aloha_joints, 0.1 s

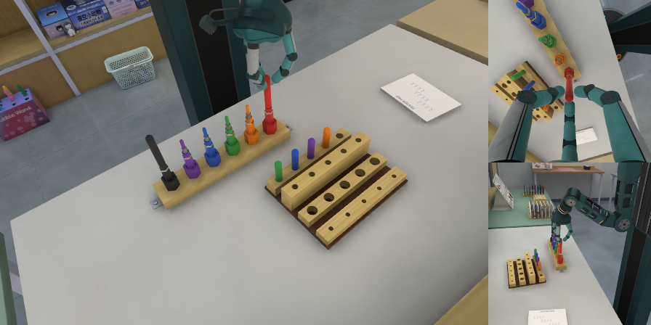R joints 10 -9 132 -31 -95 -138, 326 -100 171, -1 0 -100, -47 89 0, 20, tips 0 -18 152, 15 9 152, -16 9 152. Torso joints 817. Camera 746 -411 546, -56 31 -77, 59 80 -11
[0.171, -0.161, 2.305, -0.541, -1.664, -2.415, 0.13, 0.000, -0.018, 0.152, 0.015, 0.009, 0.152, -0.016, 0.009, 0.152, 0.817]

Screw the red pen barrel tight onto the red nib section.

[0.285, -0.217, 2.353, -0.252, -1.481, -2.807, 0.14, 0.000, -0.018, 0.152, 0.015, 0.009, 0.152, -0.016, 0.009, 0.152, 0.817]
